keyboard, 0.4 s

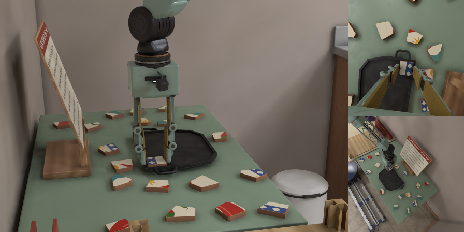R -55 496 1245, 0 100 0, -98 0 -20, 53. Base. Camera 539, 0 30 95, 100 1 0

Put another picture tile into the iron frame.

> d6 r26 s6 q2 z3
